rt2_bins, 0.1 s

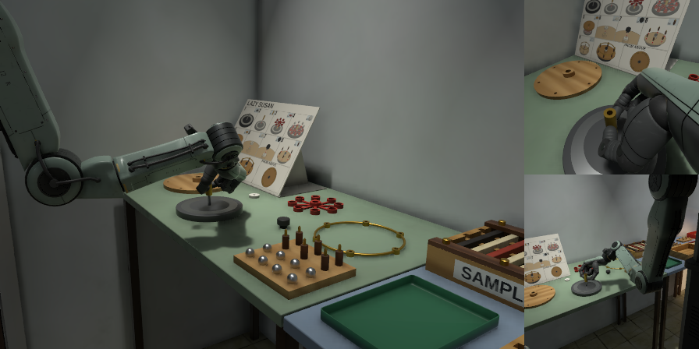R 581 52 59, -16 61 -78, 95 30 3, 4, tips 23 38 129, 25 69 130, 8 54 76, -14 52 68. Base. Camera -20 -947 380, 60 77 -23, 79 -62 1

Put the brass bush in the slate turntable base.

0 128 128 124 128 128 128 255 128 128 128 128 128 128 128 128 128 128 128 128 128 128 128
